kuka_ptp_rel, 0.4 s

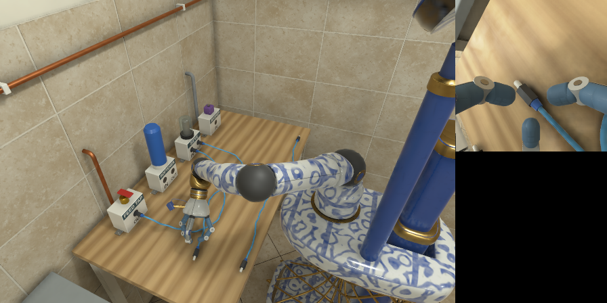R joints -59 70 -62 105 101 92 35, 469 276 40, -12 64 -76, 14 -75 -65, 34, tips 0 -25 133, 22 13 133, -21 12 133. Torso joints 531. Camera 81 756 907, 35 -70 -63, -91 -42 -3

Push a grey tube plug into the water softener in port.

PTP_REL {A1 -1.50, A2 0.26, A3 1.20, A4 1.85, A5 1.32, A6 -1.19, A7 -1.00}
GRIP(33.2)
